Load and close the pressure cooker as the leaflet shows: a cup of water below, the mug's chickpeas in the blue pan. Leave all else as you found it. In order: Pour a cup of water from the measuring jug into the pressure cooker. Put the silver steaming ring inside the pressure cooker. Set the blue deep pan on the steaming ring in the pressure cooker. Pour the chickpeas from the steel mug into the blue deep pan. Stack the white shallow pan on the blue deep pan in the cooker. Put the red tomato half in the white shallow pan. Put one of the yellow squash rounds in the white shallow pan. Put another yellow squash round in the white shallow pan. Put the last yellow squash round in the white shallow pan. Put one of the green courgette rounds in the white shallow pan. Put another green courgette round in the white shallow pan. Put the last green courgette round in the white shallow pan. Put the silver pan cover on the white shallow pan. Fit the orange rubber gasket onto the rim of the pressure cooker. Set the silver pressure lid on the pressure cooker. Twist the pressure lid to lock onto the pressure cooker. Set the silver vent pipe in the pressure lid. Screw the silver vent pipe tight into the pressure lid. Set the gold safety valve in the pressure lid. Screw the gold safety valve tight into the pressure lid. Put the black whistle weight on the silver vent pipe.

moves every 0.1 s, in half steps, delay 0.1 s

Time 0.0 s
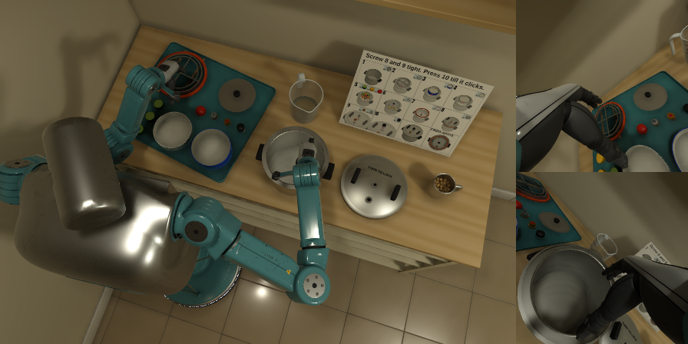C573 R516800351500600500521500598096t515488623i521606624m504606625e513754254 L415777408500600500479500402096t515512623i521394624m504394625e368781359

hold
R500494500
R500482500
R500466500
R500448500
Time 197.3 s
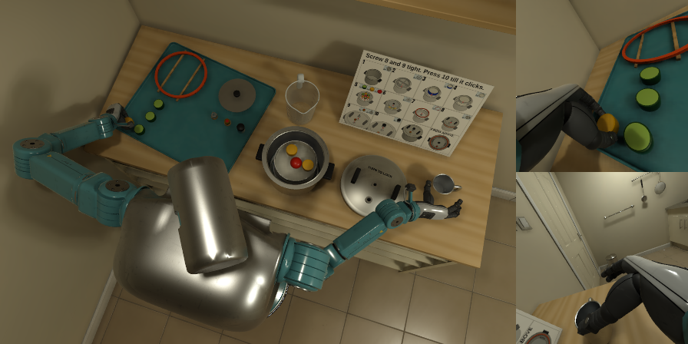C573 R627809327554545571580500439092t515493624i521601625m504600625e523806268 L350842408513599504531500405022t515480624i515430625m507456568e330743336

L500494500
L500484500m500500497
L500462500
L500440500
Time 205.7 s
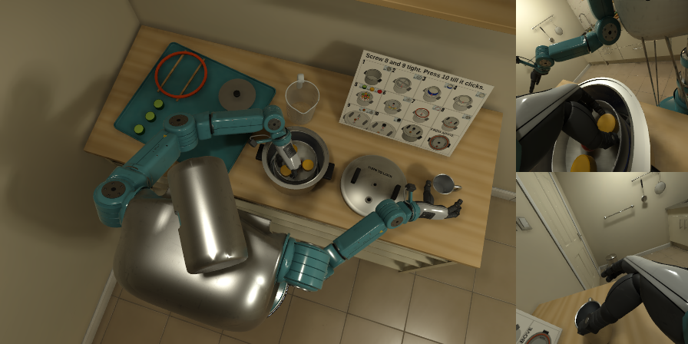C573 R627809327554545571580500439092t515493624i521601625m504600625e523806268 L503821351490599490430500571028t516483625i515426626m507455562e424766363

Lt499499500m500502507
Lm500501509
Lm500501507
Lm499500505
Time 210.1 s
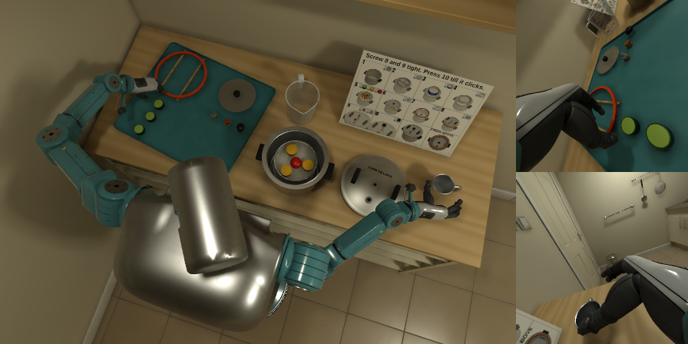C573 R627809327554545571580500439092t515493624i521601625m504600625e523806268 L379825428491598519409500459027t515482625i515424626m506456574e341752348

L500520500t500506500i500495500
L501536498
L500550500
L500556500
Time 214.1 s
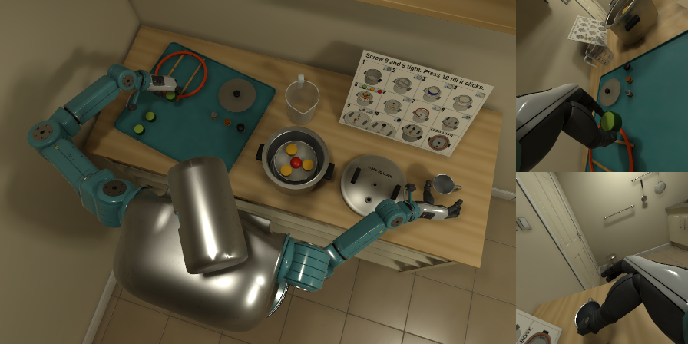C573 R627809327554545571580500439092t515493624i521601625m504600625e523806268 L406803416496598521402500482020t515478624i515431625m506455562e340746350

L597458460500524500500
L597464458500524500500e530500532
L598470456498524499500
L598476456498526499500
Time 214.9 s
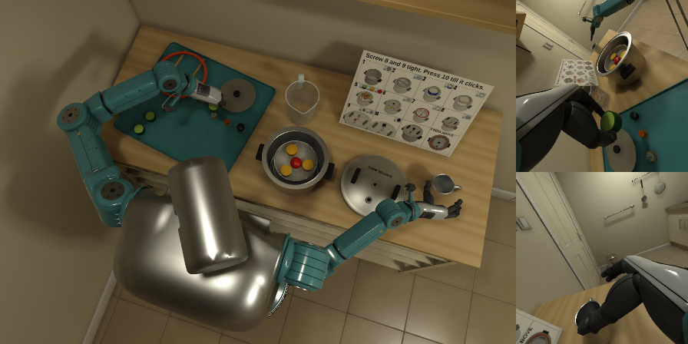C573 R627809327554545571580500439092t515493624i521601625m504600625e523806268 L446793399503598521401500516020t515478624i515431625m506455562e356749363

L601502455498526499500
L602502458500526500500
L603504456500526500500
L603508456500524500500
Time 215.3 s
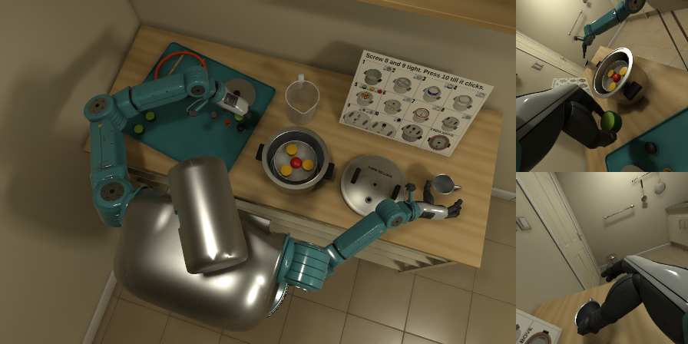C573 R627809327554545571580500439092t515493624i521601625m504600625e523806268 L468793389507598519406500535020t515478624i515431625m506455562e373751371

L601510455501524498500
L601508455501526498500
L601510455501526498500e602502503
L603512456500526500500
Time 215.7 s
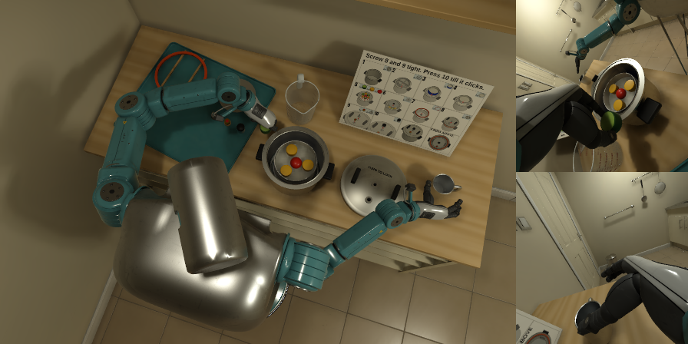C573 R627809327554545571579500439092t515493624i521601625m504600625e523806268 L490795380511598517414500551020t515478624i515431625m506455562e393754374

L603512456500526500500
L596512457501524498500
L585510462501520498500
L567508469501516498500
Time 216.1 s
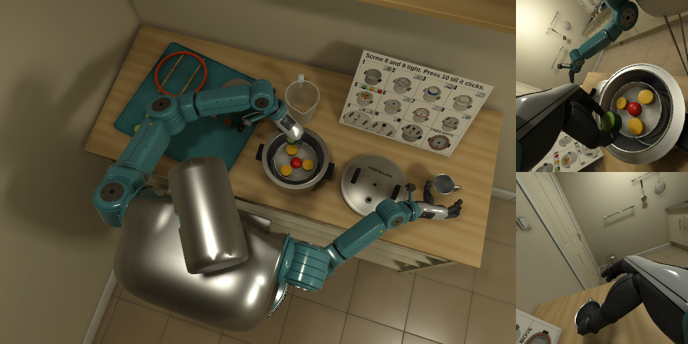C573 R627809327554545571579500439092t515493624i521601625m504600625e523806268 L511798371514598515425500566020t515478624i515431625m506455562e416754371

L545506480500510500500
L524504490500506500500
hold
hold
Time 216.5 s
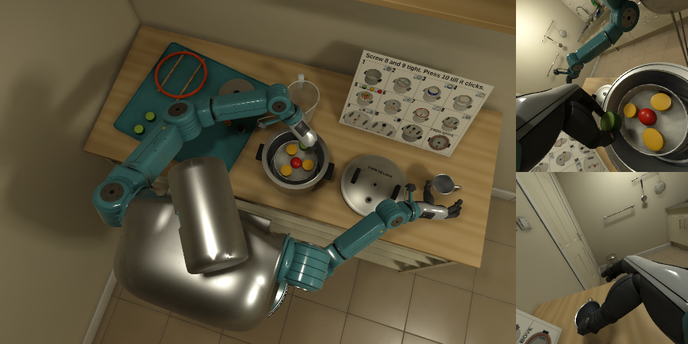C573 R627809327554545571580500439092t515493624i521601625m504600625e523806268 L519799367515598514430500571020t515478624i515431625m506455562e428754367

Lt500488498i502510498
L500500500
hold
hold
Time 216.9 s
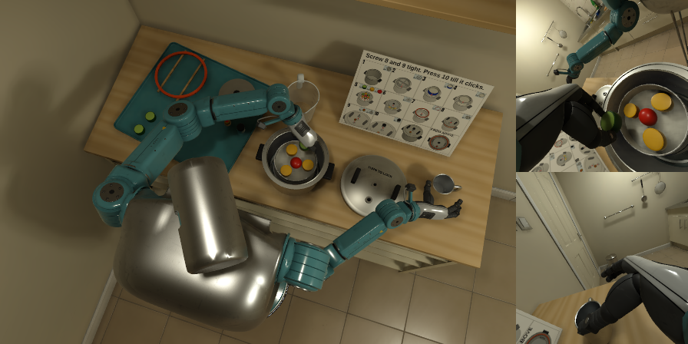C573 R627809327554545571580500439092t515493624i521601625m504600625e523806268 L519799367515598514430500571020t515478624i515431625m506455562e428754367

L502508501e499494502
L501520503e502494501
L503540503e503498499
L503556503e506502496
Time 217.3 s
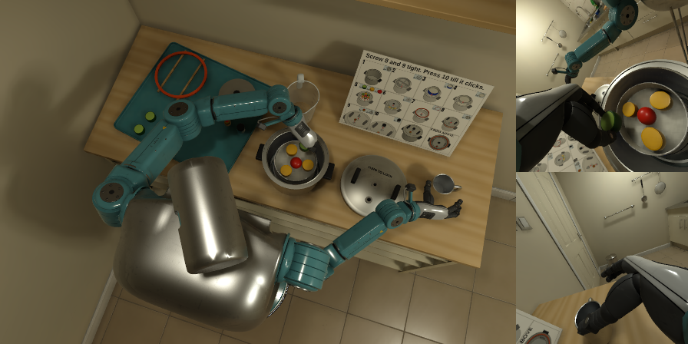C573 R627809327554545571580500439092t515493624i521601625m504600625e523806268 L520802367515598514430500571020t515478624i515431625m506455562e428753367

L503566503e508514490
L501564503
L499556502502500501500
L502542501
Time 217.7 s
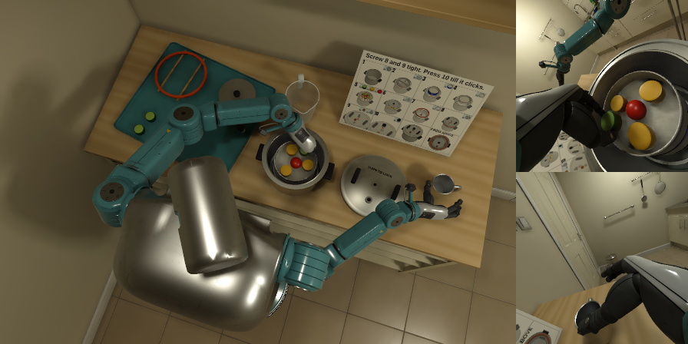C573 R627809327554545571580500439092t515493624i521601625m504600625e523806268 L520815368515598514430500571020t515478624i515431625m506455562e430756365

L500532500
L500522500
L500512500
hold
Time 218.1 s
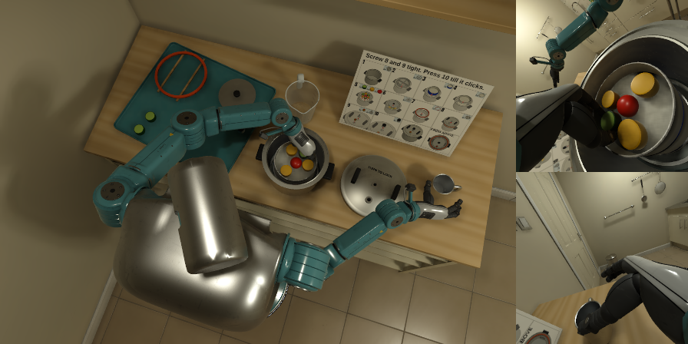C573 R627809327554545571580500439092t515493624i521601625m504600625e523806268 L520821368515598515430500571020t515478624i515431625m506455562e431760362

hold
hold
Lt501494499i501505499
Lt499500500i500501500
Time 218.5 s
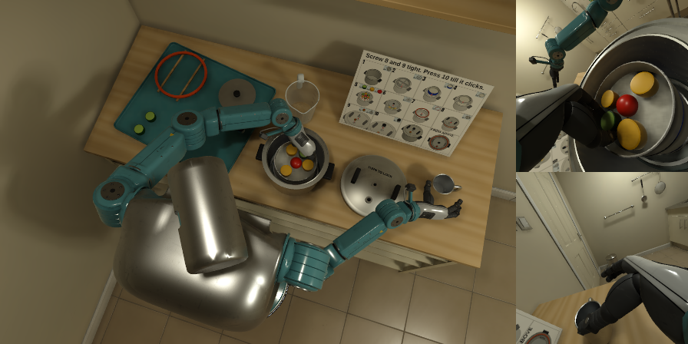C573 R627809327554545571580500439092t515493624i521601625m504600625e523806268 L520821368515598515430500571020t515478624i515431625m506455562e431760362

Lt500501500i500499500
Lt500502500i500499500
Lt500502500i500498500
Lt500502500i500498500
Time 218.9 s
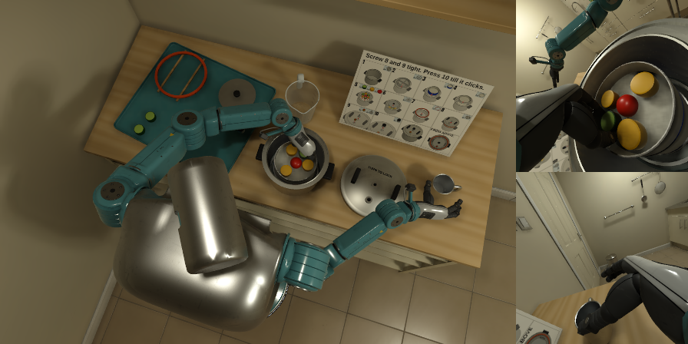C573 R627809327554545571580500439092t515493624i521601625m504600625e523806268 L520821368515598515430500571024t515480624i515428626m506455562e431760362

Lt500503500i500497500
Lt500501500i500497500m500501503
Lm500501506
hold
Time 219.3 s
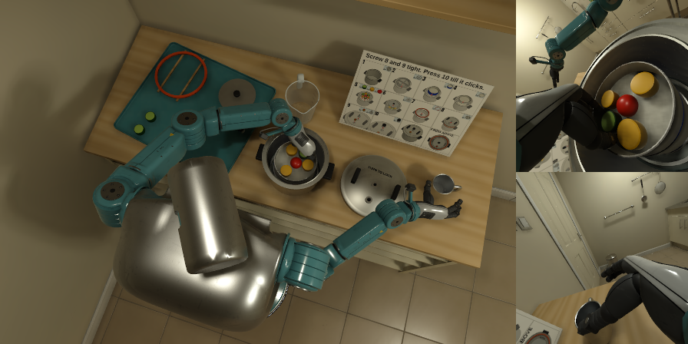C573 R627809327554545571580500439092t515493624i521601625m504600625e523806268 L520821368515598515430500571027t514482624i515425626m506456564e431760362

Lt501500500m500500506
Lm500500506
Lm500500505
hold
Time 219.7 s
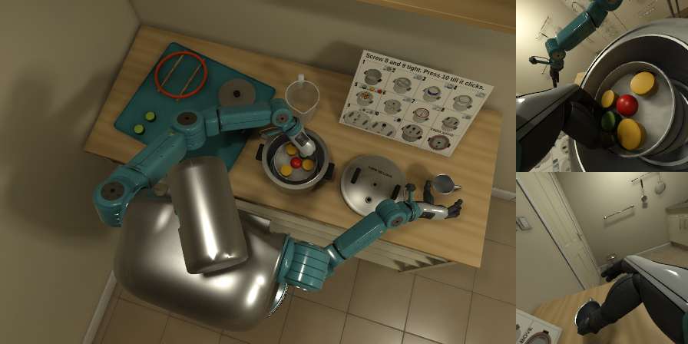C573 R627809327554545571580500439092t515493624i521601625m504600625e523806268 L520821368515598515430500571027t515482624i515425626m506456573e431760362

hold
L500490500m500500501
L500474500
L498452499
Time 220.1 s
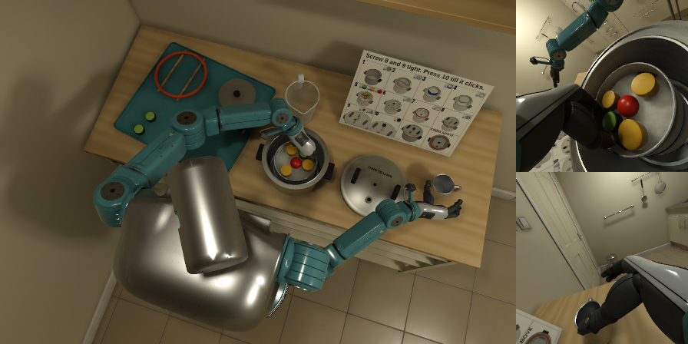C573 R627809327554545571580500439092t515493624i521601625m504600625e523806268 L520820368515598515430500571027t515482624i515425626m506456574e431760363

L496432498500498500500
L483418504500492500500
L465418507498486499500e447454539
L442446515498476499500
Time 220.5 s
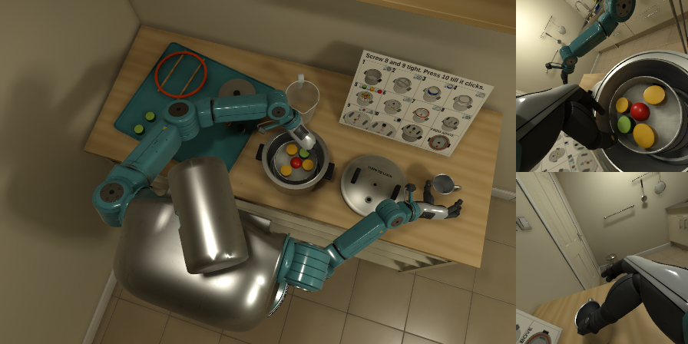C573 R627809327554545571580500439092t515493624i521601625m504600625e523806268 L516803368514598516426500567027t515482624i515425626m506456574e424751369

L424480522498468499500
L416500526498464499500
L416504526498462499500
L416504526497462501500
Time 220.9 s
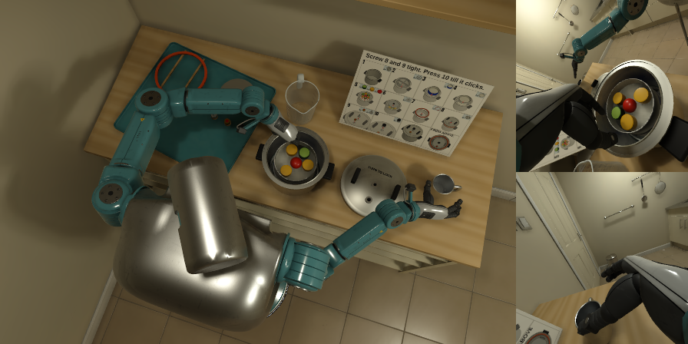C573 R627809327554545571580500439092t515493624i521601625m504600625e523806268 L502801373511598518413501550027t515482624i515425626m506456574e408749374

L416504526497464501500
L415506528498464499500e410492497
L417506528498462499500
L418502526498462499500
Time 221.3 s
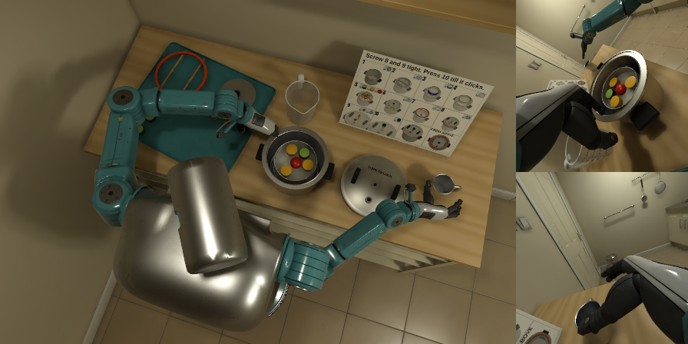C573 R627809327554545571580500439092t515493624i521601625m504600625e523806268 L484802379506598519403502524027t515482624i515425626m506456574e389748375

L416502526498462499500
L415502528498462499500
L415504528497462501500
L418502526497464501500
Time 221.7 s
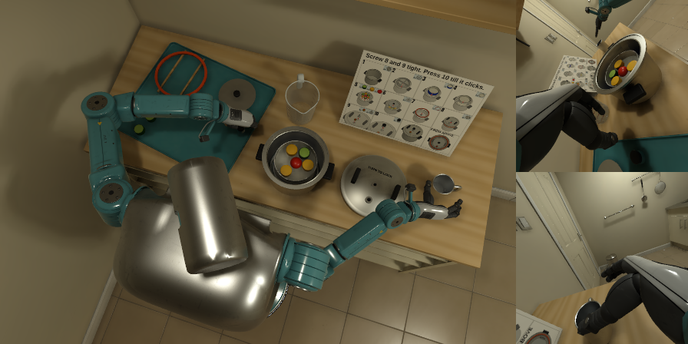C573 R627809327554545571580500439092t515493624i521601625m504600625e523806268 L463802385501598519400502493027t515482624i515425626m506456574e367748369

L418502526498464499500
L415500528498462499500
L415502528497462501500
L417502528499464502500e445484464
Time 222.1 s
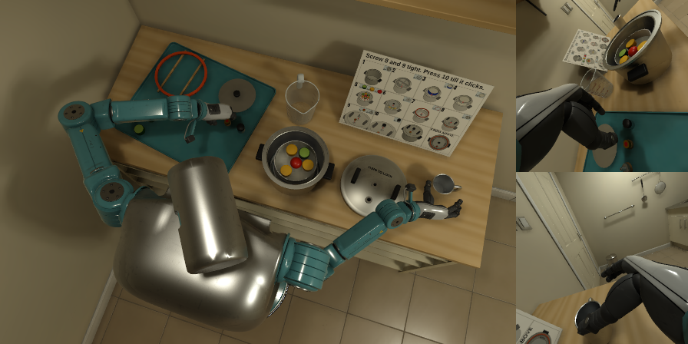C573 R627809327554545571580500439092t515493624i521601625m504600625e523806268 L447802390497598517405503469027t515482624i515425626m506456574e356747364

L417506528500464500500
L418508526498462499500
L416512526498462499500
L415516528498462499500
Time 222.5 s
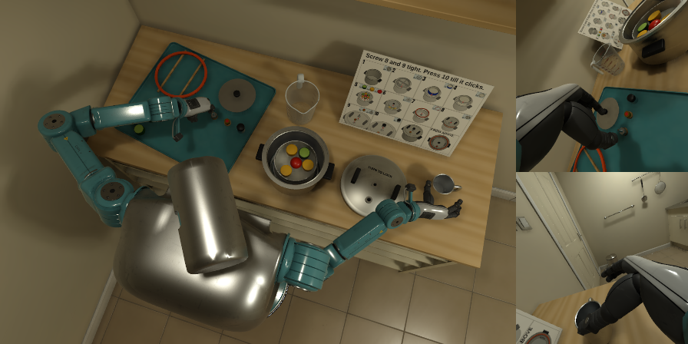C573 R627809327554545571580500439092t515493624i521601625m504600625e523806268 L430804396493599515417502445027t515482624i515425626m506456574e345745355

L415520528500462500500
L417522528499464502500
L417526528497464501500
L414530529498462499500
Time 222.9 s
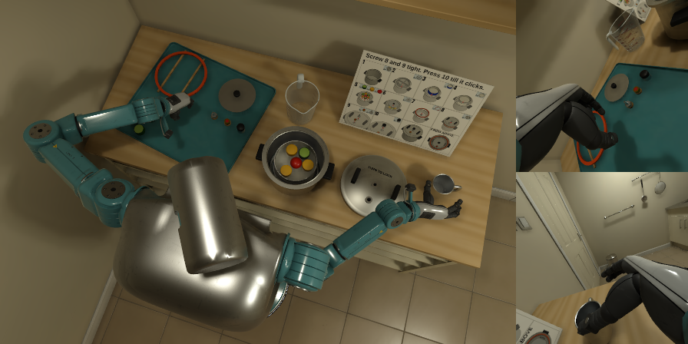C573 R627809327554545571580500439092t515493624i521601625m504600625e523806268 L409809402489599511437502422027t515482624i515425626m506456574e336743346

L415532528500462500500
L415534528500462500500
L416536530500462500500
L414538529498462499500
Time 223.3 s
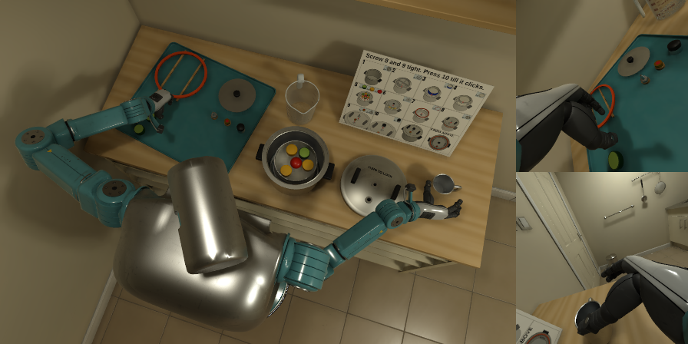C573 R627809327554545571580500439092t515493624i521601625m504600625e523806268 L393815407487599507458501409027t515482624i515425626m506456574e334742342

L418538526498464499500
L425534523500468500500
L437530522499472502500
L454522516499480502500
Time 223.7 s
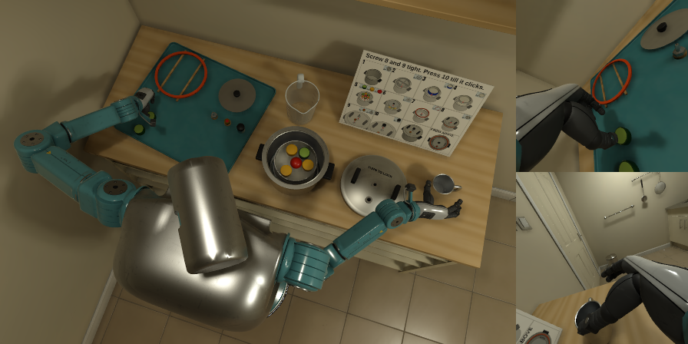C573 R627809327554545571580500439092t515493624i521601625m504600625e523806268 L375823413486599503484500401027t515482624i515425626m506456574e332743340

L472512510500488500500
L488506504
L497502501500498500500
hold
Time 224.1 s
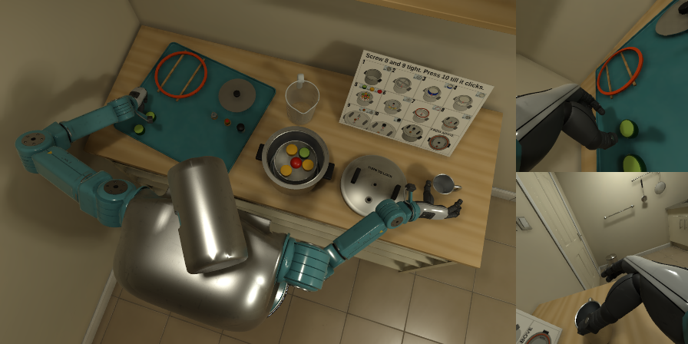C573 R627809327554545571580500439092t515493624i521601625m504600625e523806268 L371825414486599502490500400027t515482624i515425626m506456574e333743340

hold
hold
L499508497t500502500i500498500
L499520497t500505500i500495500e504500506
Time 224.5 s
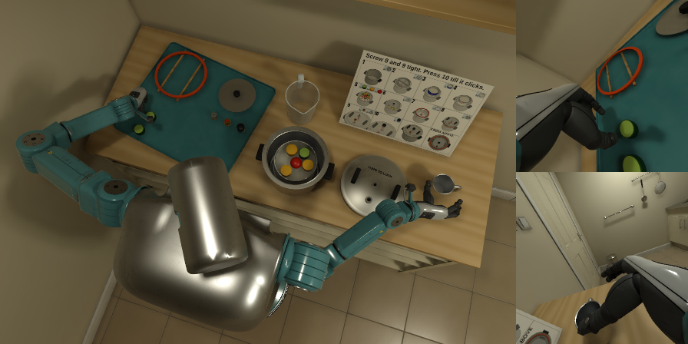C573 R627809327554545571580500439092t515493624i521601625m504600625e523806268 L372825414486599502490500400027t515482624i515425626m506456574e333743340

L498538499
L497550501
L499558497
L499552497
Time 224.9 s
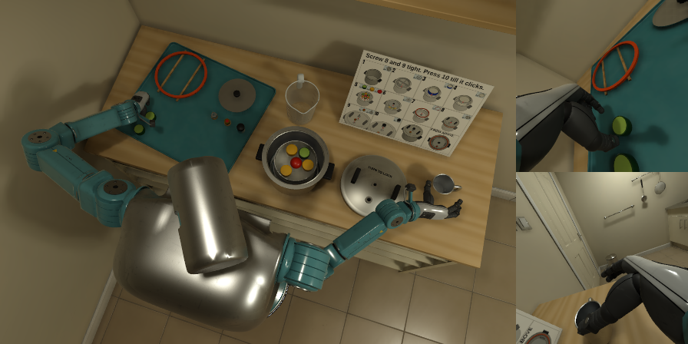C573 R627809327554545571580500439092t515493624i521601625m504600625e523806268 L371835414486599501490500400034t515487624i515420626m506456574e335747343

L500540500
L500526500
L502512501
hold
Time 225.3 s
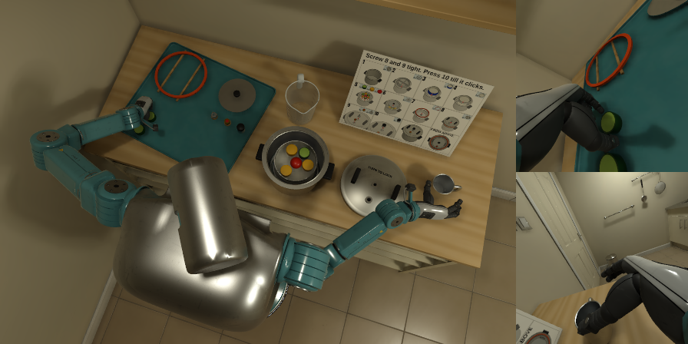C573 R627809327554545571580500439092t515493624i521601625m504600625e523806268 L371841414486599502490500400034t515487624i515420626m506456574e337750344

hold
Lt500496500i500503500
Lt500494500i500505500
Lt500494500i500505500
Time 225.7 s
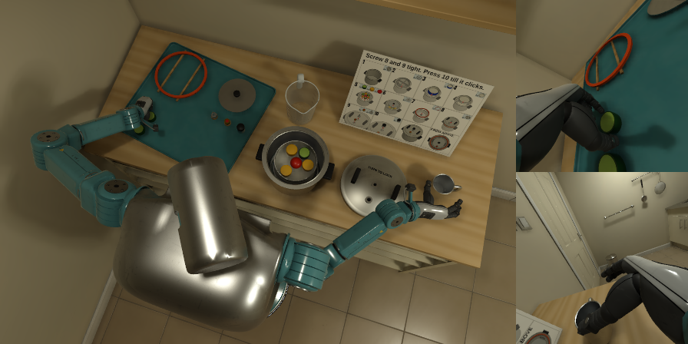C573 R627809327554545571580500439092t515493624i521601625m504600625e523806268 L371841414486599502490500400032t515485624i515421626m506456574e337750344

Lt500495500i500506500
Lt500496500i500506500
Lt500496500i500506500
Lt500496500i500506500
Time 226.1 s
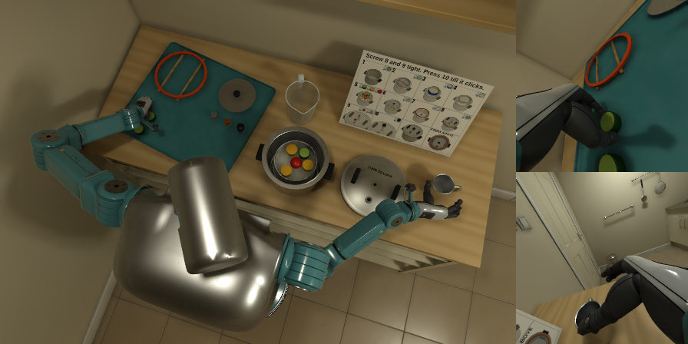C573 R627809327554545571580500439092t515493624i521601625m504600625e523806268 L371841414486599502490500400023t515480625i515428626m506456574e337750344

Lt500497499i500504499
Lt501493498i501508498m500500497
Lt500491498i501509497
Lm500500497
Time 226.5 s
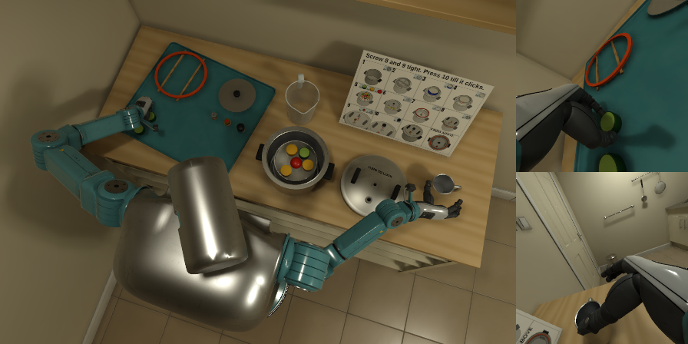C573 R627809327554545571580500439092t515493624i521601625m504600625e523806268 L371841414486599502490500400021t515479624i515430625m506456572e337750344

Lt500490498i501509498m500500497
Lt501489498m500500497
Lm500500497
Li501510498m500500497
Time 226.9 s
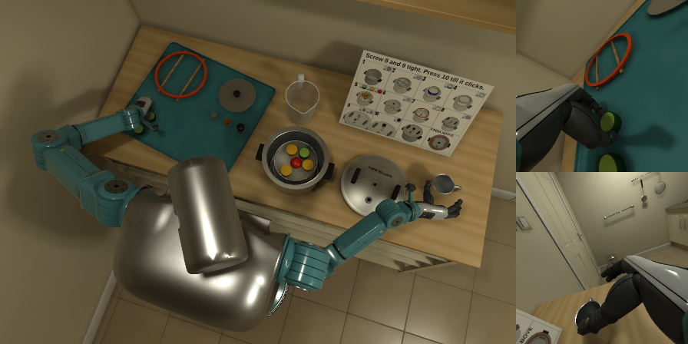C573 R627809327554545571580500439092t515493624i521601625m504600625e523806268 L371841414486599502490500400020t515478624i515430625m506456569e337750344

Lm500500497
Lm500500497
L500490500
L500476500m500500497
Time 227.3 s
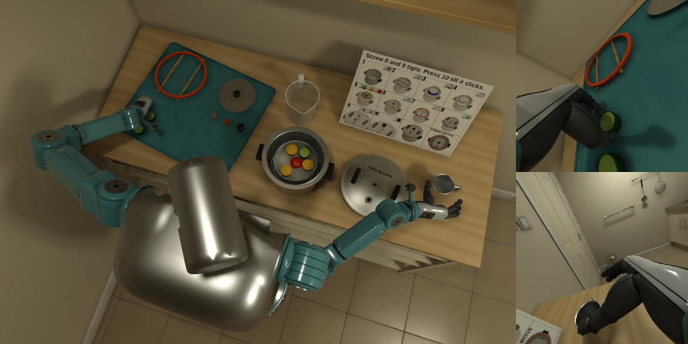C573 R627809327554545571580500439092t515493624i521601625m504600625e523806268 L371841414486599502490500400020t515478624i515430625m506456565e337750344

L500452500
L503430499
L513412495500502500500
L531406487
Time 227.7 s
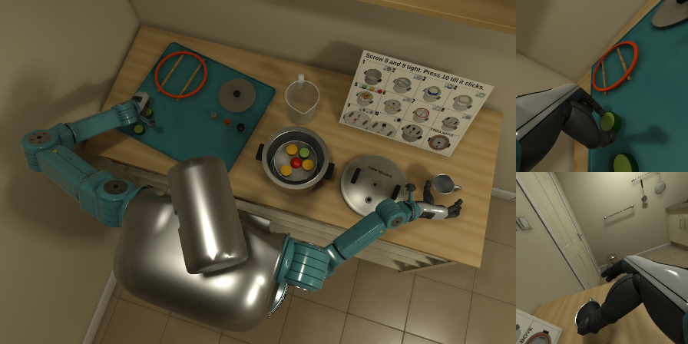C573 R627809327554545571580500439092t515493624i521601625m504600625e523806268 L371830414486599502490500400020t515478624i515430625m506456563e334746342

L557420478
L578438469498502499500
L591452464498504499500
L594462461500504500500
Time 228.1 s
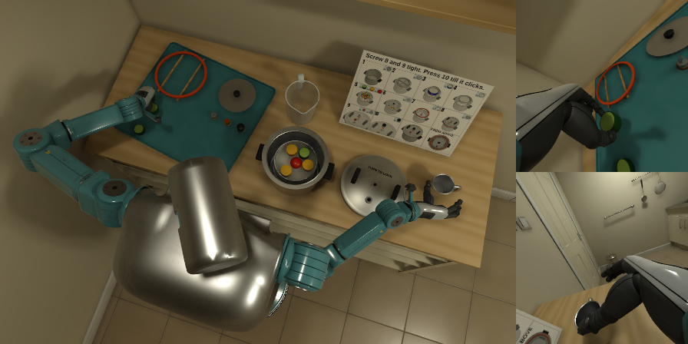C573 R627809327554545571580500439092t515493624i521601625m504600625e523806268 L384814408486599502488500401020t515478624i515430625m506456563e333741341

L596466462500504500500e531512541
L597470460499504502500
L599472461500504500500
L599476461500504500500
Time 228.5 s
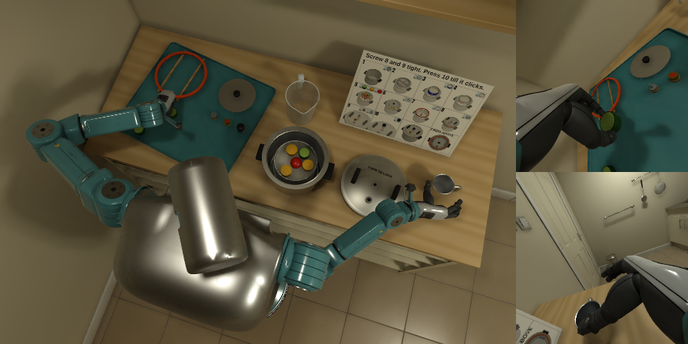C573 R627809327554545571580500439092t515493624i521601625m504600625e523806268 L405807400486599502485500401020t515478624i515430625m506456563e338744348

L599480461498504499500
L601486460498504499500
L602490458500504500500e587528556
L602494458500504500500e596526551
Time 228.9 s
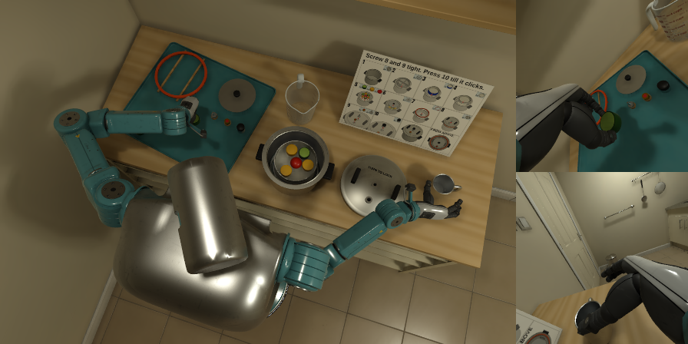C573 R627809327554545571580500439092t515493624i521601625m504600625e523806268 L426803392486599502483500402020t515478624i515430625m506456563e352751360

L599498459500504500500e602528542
L601498460500504500500e607526535
L601498460500504500500e611522529
L601496460500504500500e613520519
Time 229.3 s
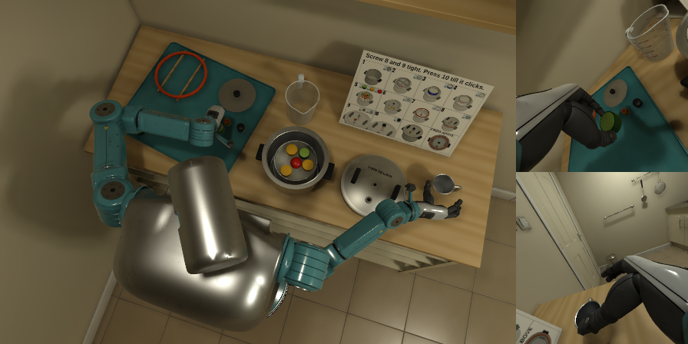C573 R627809327554545571579500439092t515493624i521601625m504600625e523806268 L447802383486599503480500402020t515478624i515430625m506456563e373756369

L602496458500504500500e613516510
L602494458498504499500e612498507
L600494457498504499500e612470507
L599494459501504498500e611450505
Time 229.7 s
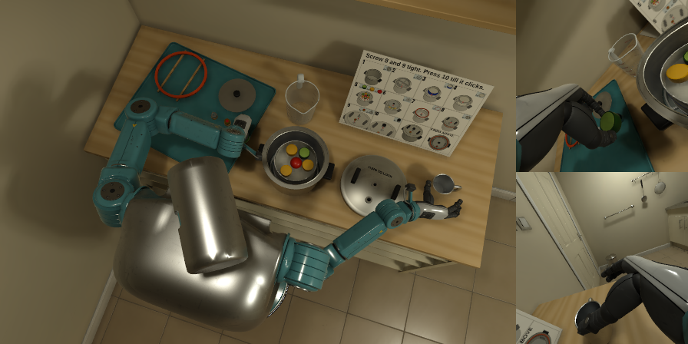C573 R627809327554545571579500439092t515493624i521601625m504600625e523806268 L469801374486599503477499403020t515478624i515430625m506456563e398759372

L601492460501504498500e612440497
L599492461500504500500e606450485
L589492463500504500500e591472475
L574492468
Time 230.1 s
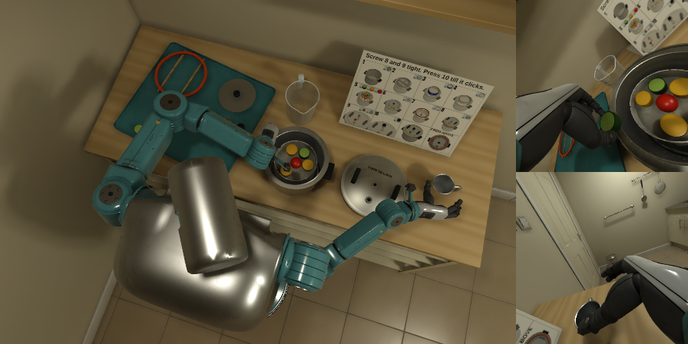C573 R627809327554545571579500439092t515493624i521601625m504600625e523806268 L490800366486599504475500403020t515478624i515430625m506456563e421748371

L552494478499502497500
L531498487
L514500493
L505500498500502500500
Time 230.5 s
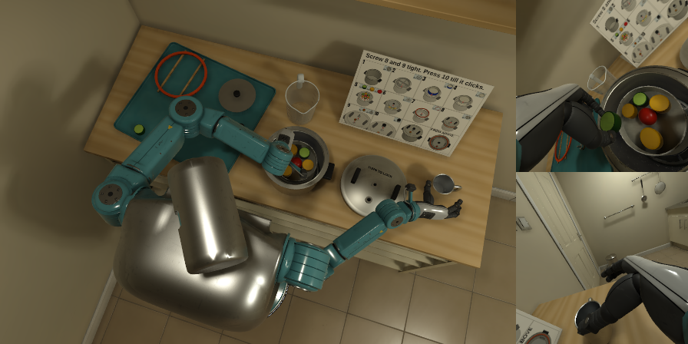C573 R627809327554545571580500439092t515493624i521601625m504600625e523806268 L500799361487599503474500404020t515478624i515430625m506456563e433747366

hold
hold
hold
L497508501
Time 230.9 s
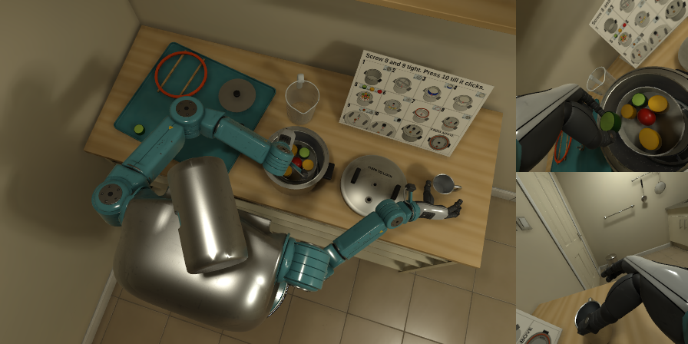C573 R627809327554545571580500439092t515493624i521601625m504600625e523806268 L500799361487599504473500404020t515478624i515430625m506456563e433747366

L497520503
L496540505500498500500
L498556506e493546491
L497566503e491560485
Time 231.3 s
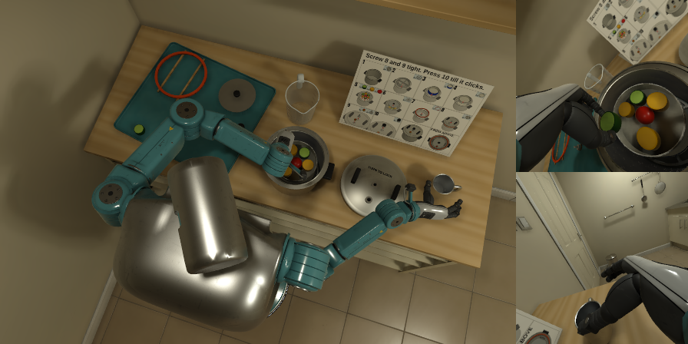C573 R627809327554545571580500439092t515493624i521601625m504600625e523806268 L499807362486599503474500403020t515478624i515430625m506456563e432752365

L497564501e489564480
L497554501e489556478
L498542499e491546481
L500532500e495530487
